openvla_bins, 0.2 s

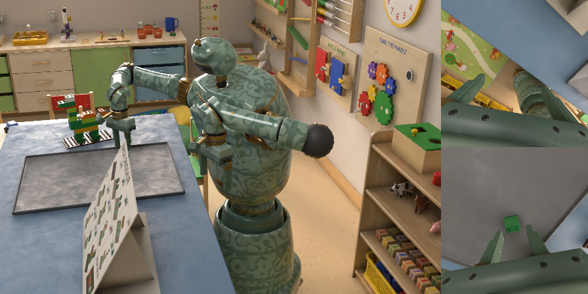R -376 -5 1967, 1 90 43, -84 -23 50, 45. L -16 94 1507, 0 90 43, -58 -35 74, 110. Base. Camera 893, 0 -90 -43

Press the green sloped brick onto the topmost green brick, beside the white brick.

130 131 127 128 127 128 103 128 128 128 128 128 128 255 128 128 128
